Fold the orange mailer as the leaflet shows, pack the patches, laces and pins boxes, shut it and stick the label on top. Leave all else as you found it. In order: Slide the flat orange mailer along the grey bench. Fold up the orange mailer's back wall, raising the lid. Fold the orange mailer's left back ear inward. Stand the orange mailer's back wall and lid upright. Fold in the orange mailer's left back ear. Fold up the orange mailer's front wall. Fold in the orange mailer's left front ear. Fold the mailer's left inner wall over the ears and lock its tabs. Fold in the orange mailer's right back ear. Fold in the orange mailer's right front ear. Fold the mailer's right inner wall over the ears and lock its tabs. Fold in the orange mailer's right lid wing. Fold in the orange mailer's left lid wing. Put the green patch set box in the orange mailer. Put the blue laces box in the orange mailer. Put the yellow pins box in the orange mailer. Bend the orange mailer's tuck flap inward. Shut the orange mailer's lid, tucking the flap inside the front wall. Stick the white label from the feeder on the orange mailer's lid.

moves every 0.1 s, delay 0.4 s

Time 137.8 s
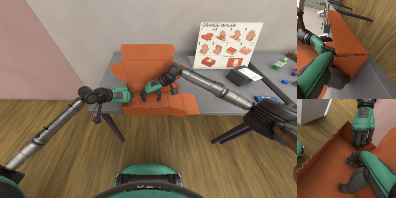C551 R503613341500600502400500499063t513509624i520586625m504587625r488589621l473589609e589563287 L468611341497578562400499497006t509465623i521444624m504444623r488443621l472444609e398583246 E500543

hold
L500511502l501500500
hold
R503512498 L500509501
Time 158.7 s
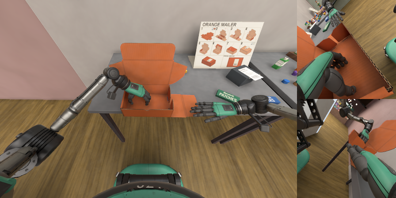C552 R576622311459591504409459505030t555604574i527644597m505654602r483642601l460623585e627541246 L487612335501600501400501502068t515495624i521412625m504413625r487412622l473409609e414581272 E500543

hold
hold
hold
hold
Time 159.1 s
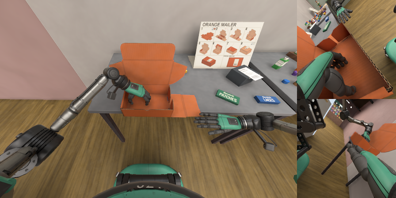C551 R578627301454589506412454508030t555604574i527644597m505654602r483642601l460623585e628540241 L487612335501600501400501502068t515495624i521412625m504413625r487412622l473409609e414581272 E500543

Re500504497
hold
Re500505495
hold
Re499507495
R499500502
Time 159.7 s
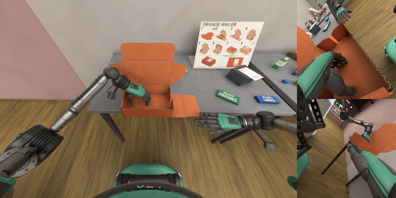C552 R578627301454589506412454508030t555604574i527644597m505654602r483642601l460623585e628540240 L487612335501600501400501502068t515495624i521412625m504413625r487412622l473409609e414581272 E500543

Re499508494
hold
Re499511493
Re498513492
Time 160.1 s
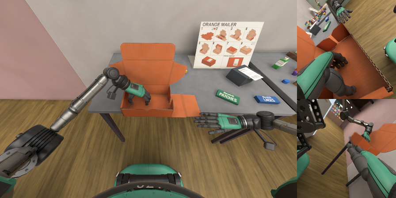C551 R578627302454589506412454508030t555604574i527644597m505654602r483642601l460623585e628542239 L487613335501600501400501502068t515495624i521412625m504413625r487412622l473409609e414582272 E500543

Re497516489
R499500503500500500500e496519488
Re494522486
Re493523486
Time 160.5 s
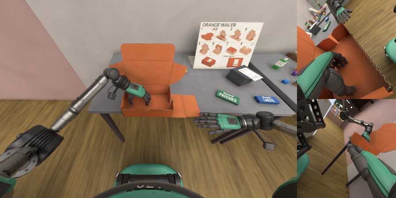C551 R578627302454589506412454508030t555604574i527644597m505654602r483642601l460623585e628545237 L487613335501600501400501502068t515495624i521412625m504413625r487412622l473409609e415581272 E500543

R500499501e490527484
Re487531484
Re484532486
Re481534488
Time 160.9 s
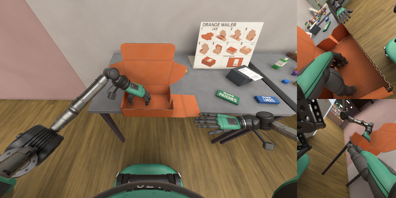C551 R577628302454589505412454508030t555604574i527644597m505654602r483642601l460623585e626552232 L487613335501600501400501502068t515495624i521412625m504413625r487412622l473409609e415581272 E500543

Re478534490
Re478530493
R499501501
hold
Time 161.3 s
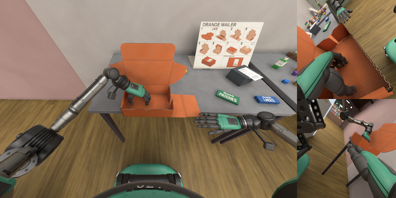C551 R578627301454589506412454508030t555604574i527644597m505654602r483642601l460623585e621564225 L487613335501600501400501502068t515495624i521412625m504413625r487412622l473409609e414581272 E500543

hold
hold
R503505493500507501500
R507511485500515501500
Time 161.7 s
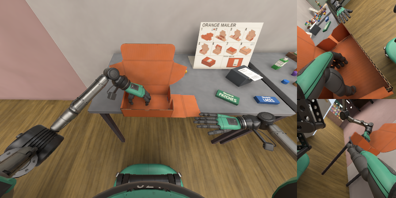C551 R578628302454589506412454508030t555604574i527644597m505654602r483642601l460623585e613575222 L487613335501600501400501502068t515495624i521412625m504413625r487412622l473409609e415581272 E500543

R508514480500519501500
R507513481500520500500
R504511483499520500500
R500509486499519500500
R494506489500519500500
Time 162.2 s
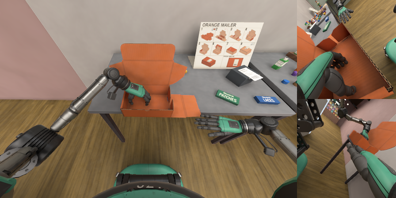C551 R579629300454588508413453514030t555604574i527644597m505654602r483642601l460623585e612575215 L487613335501600501400501502068t515495624i521412625m504413625r487412622l473409609e415581272 E500543

R491505491500519500500
R489505493500519500500
R488506497501519500500
R487510504503516503500
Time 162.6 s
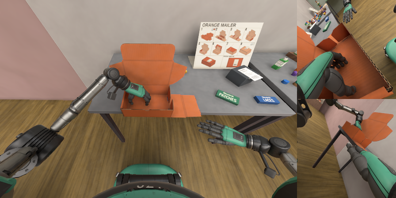C551 R581634292458588521420453538030t555604574i527644597m505654602r483642601l460623585e605575199 L487613335501600501400501502068t515495624i521412625m504413625r487412622l473409609e415581272 E500543

R487514512505512505500
R487514519505509505500e482518506
R487511523504507504500e488516510
R487505524503504502500e495513512
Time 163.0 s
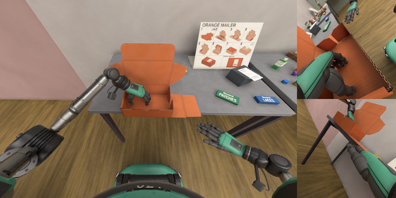C551 R578636289465588531434453558030t555604574i527644597m505654602r483642601l460623585e594575187 L487613335501600501400501502068t515495624i521412625m504413625r487412622l473409609e415581272 E500543

R489499524
R498490519500499499500
R508481515499497499500
R513473515498494498500
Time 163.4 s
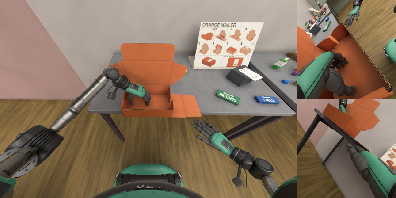C551 R572641296466583543448445565030t555604574i527644597m505654602r483642601l460623585e585582187 L487613335501600501400501502068t515495624i521412625m504413625r487412622l473409609e415581272 E500543

R513468519497490498500
R510465525496487497500m499500500r495507492
R506466529495484496500r489509490
R502470524495482496500r496504495e540484542
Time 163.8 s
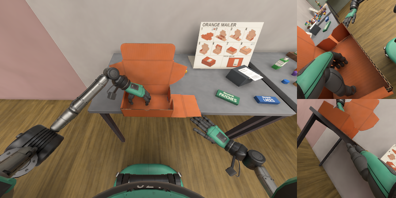C551 R571637303466583544448444564030t555604574i527644597m505654602r485641602l460623585e589583192 L487613335501600501400501502068t515495624i521412625m504413625r487412622l473409609e415581272 E500543

R498471522496481496500r499502497
R495473521497481496500r501501499
R493474521497481496500
R492476521498481496500r500501498
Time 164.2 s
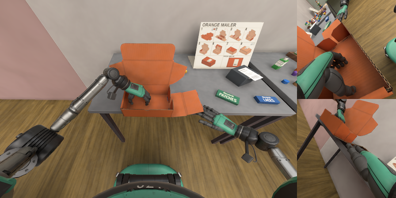C551 R575625311463586534434450556029t555604574i527643598m504653602r483643600l460623585e603579203 L487613335501600501400501502068t515495624i521412625m504413625r487412622l473409609e414581272 E500543

R489477520498481496500m501501499r500501498
R483478520499482496500m501501498r500501499
R476477520499482496500m500502498r499503496
R468479521499482497500m500502497
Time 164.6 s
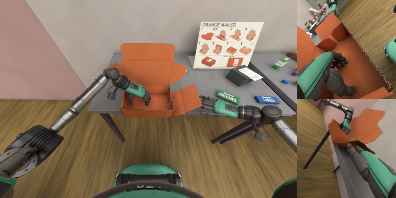C551 R573615317461590521420456540029t555604574i527643597m504653603r483643600l460623585e615573221 L487613335501600501400501502068t515495624i521412625m504413625r487412622l473409609e414581272 E500543

R464483522500483497500r500501499
R475490516500489498500r500501499
R490496507m499502498
Rm499501499r500501498
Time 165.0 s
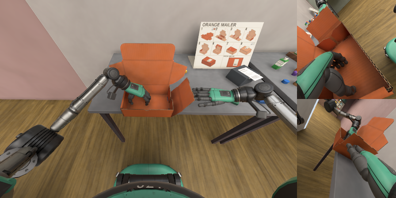C551 R566605325463593507409462515029t555604574i527644597m505652603r483643600l460623585e616570240 L487613335501600501400501502068t515495624i521412625m504413625r487412622l473409609e414581272 E500543

hold
Rr500501499
Rr500500499
Rt503498501i500498502m500499501
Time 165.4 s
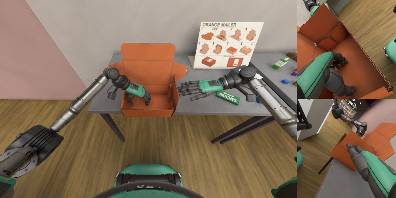C552 R557600330465594500406465500029t555604574i527644597m505654601r482643600l460623585e612572253 L487613335501600501400501502068t515495624i521412625m504413625r487412622l473409609e415581272 E500543

Rt519481511i498490510m500493507r500498502
Rt521453530i496481518m500483513r502490509l502497504
R499501502t499425543i495473521m500468519r503478516l505494507
Rt456412539i497474516m500470515r504478515l509488512
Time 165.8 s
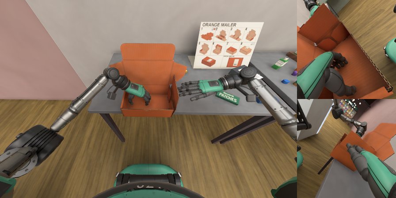C551 R557600330465594501406465500029t555604574i527644597m504654601r483643601l460623585e612572253 L487613335501600501400501502068t515495624i521412625m504413625r487412622l473409609e414581272 E500543

Rt446431520i498481510m499480508r503479510l509488511
Rt460462503i499491504m499484504r502485506
Rt483482497m500486502l503495504
Rt490493498m500489501l502497503
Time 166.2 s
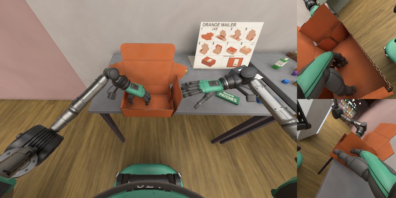C551 R557600330465594501406465500055t576559604i523625615m504634616r484630611l462620589e611572253 L487613335501600501400501502068t515495624i521412625m504413625r487412622l473409609e414581272 E500543

Rt493502500i500499500r500498500l501496503
R493495504500500501500t496511501i500494501m500496499r500493500l501493504
R483487507500500502500t499511501i500489501m500493500r500488500l501491505
R475482509500500503500t500512500i500486501m500489500r500489500
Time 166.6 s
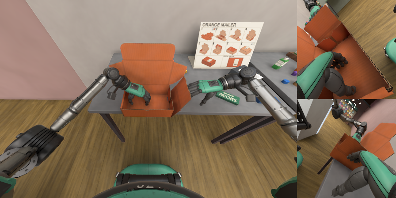C551 R557600331465594501406465500096t522491624i521606624m504606626r488608622l471608600e611572253 L487613335501600501400501502068t515495624i521412625m504413625r487412622l473409609e414581272 E500543

R473480510500500503500t500511500i500488500m500488500r500489500l500493503
R473480510500500503500t500511500i500489500m500488500r500489500l500490503
R474480510500500503500t500506500i500489500m500494500r500489500l500491502
R476485508500500503500t500505500i500495500m500495500r500490500l500492501
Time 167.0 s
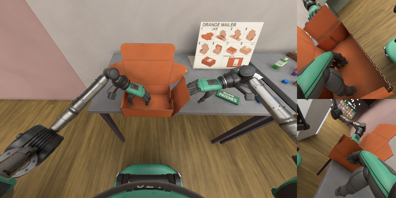C551 R554598332464593501407464500085t515498625i521599625m504597625r488600622l472600605e610573255 L487613335501600501400501502068t515495624i521412625m504413625r487412622l473409609e414581272 E500543

R479490505t500503500i500496500m500497500r500495500l500494500
R482495503500500500500t500503500r500497500l500495500
R483498502500500499500t500501500i500499500
R484501502500500497500t500508499i500495499m500499499
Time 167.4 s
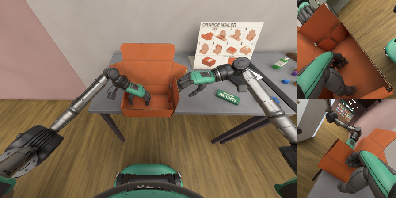C551 R543589335460592501408460500056t515511625i521583626m504581625r488585622l472588609e606574261 L487613335501600501400501502068t515495624i521412625m504413625r487412622l473409609e414581272 E500543

R484503501501500495500t500501500i500499500m500502500
R485506501502500494500
R487508501502500493500t500498500m500504501
R489509501502500492500i501504501
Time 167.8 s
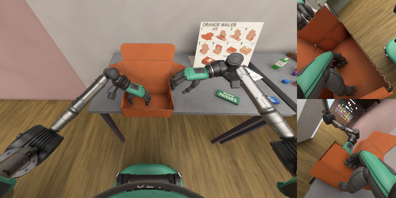C551 R535586336459591501409459500049t515514625i521579626m504576625r488579622l472581609e603575264 L487613335501600501400501502068t515495624i521412625m504413625r487412622l473409609e414581272 E500543

R491509501502501492500i501505500m500501500
R492510501502501492500i501505500
R494510501502500492500t500501500i500501500m500499500r500499500l500498500
R495510501502500493500r500496500l500496500
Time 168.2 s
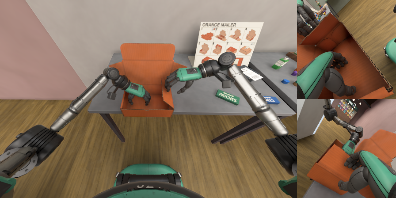C551 R530588336467594503406467499046t515515624i521575625m504578625r488579622l472581609e602574266 L487613335501600501400501502068t515495624i521412625m504413625r487412622l473409609e414581272 E500543

R496511501502500494500t500509499i500496500m500498500l500497500
R496511501502500495500t501519497i500490499m500495499
R496510501501500496500t502527493i499484497m500492498e501498501
R497508501t499494501i500501500m500498500r500498500l500499500
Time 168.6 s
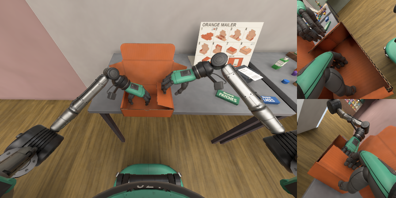C551 R527591336476597506403476499047t515516624i521577625m504579625r488579622l472581609e601574268 L487613335501600501400501502068t515495624i521412625m504413625r487412622l473409609e414581272 E500543

R497506501500500499500t499490502i500506501r500500499l501500500
Rt500489502i501509502l501500500
Ri501506501r500501500l500501500
Rt501500500m500501500
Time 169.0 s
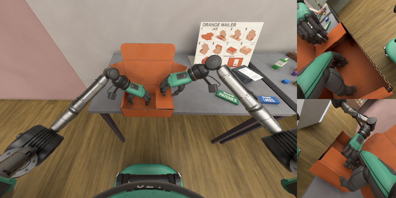C551 R526594336484598509401484498032t515526623i521572625m504575625r488575622l472577609e601573269 L487613335501600501400501502068t515495624i521412625m504413625r487412622l473409609e415581272 E500543

R500502501501500500500t500501500i500503500r500501500
R500506501503500500500i500501500
R500509501505500500500
R500511501505500500500i500499500m500501501
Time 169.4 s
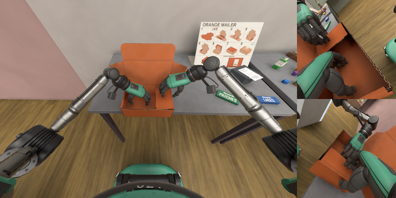C551 R525596336485598509401485498043t515517625i521576626m504574625r488575621l473577609e601573269 L487613335501600501400501502068t515495624i521412625m504413625r487412622l473409609e415581272 E500543

R500511500505500500500t500502500i500496500m500499501r500498500l500498500
R500512500506501499500t500506499i500497499m500499500
R501511500506500499500t500508499i500497500r500495500l500496500
R501511501506500499500i500498500
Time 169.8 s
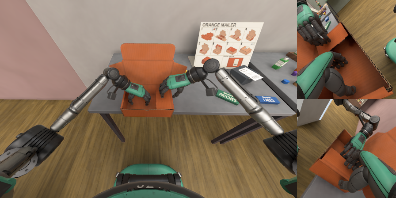C551 R525597336485598513401485498043t515518625i521578626m504574625r488576621l472578609e602574267 L487613335501600501400501502068t515495624i521412625m504413625r487412622l473409609e415581272 E500543

R501510501505500500500t500506499i500497500m500498500r500496500l500496500
R500507501503500500500
R500504501i500497500m500498500l500498500
Rt501502500i500498500r500499500
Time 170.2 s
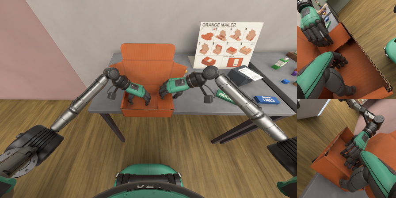C551 R525601336485597522401485497038t515522624i521575625m504574625r488573621l472575609e603575263 L487613335501600501400501502068t515495624i521412625m504413625r487412622l473409609e415581272 E500543

Rt501501500i500499500
Rt501500500m500501500
R500505502502500499500t501504500i500497500m500499500
R500508502506501498500
